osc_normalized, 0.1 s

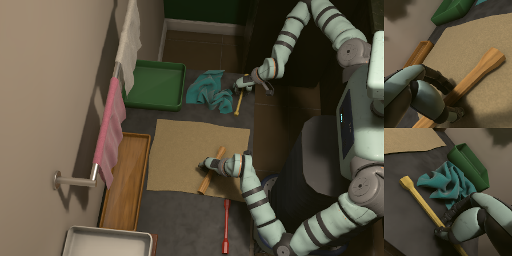R 397 -266 13, 0 0 -100, 100 -4 0, 6, tips 16 28 105, 18 47 106, 3 45 105. L 490 81 21, 0 0 -100, -94 35 0, 36, tips 13 -15 104, 18 -63 105, 3 -64 105. Base. Camera 530 671 1471, 3 -46 -89, -100 -9 2

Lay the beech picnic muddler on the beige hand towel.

[0.000, 0.000, 0.000, 0.000, 0.000, 0.000, 1.00, 0.002, 0.007, -0.001, 0.000, -0.007, -0.001, -0.001, -0.007, -0.005, 0.000, 0.000, 0.000, 0.000, 0.000, 0.000, 0.11, 0.000, 0.000, 0.000, 0.000, 0.000, 0.000, 0.000, 0.000, 0.000, 0.000, 0.000, 0.000]
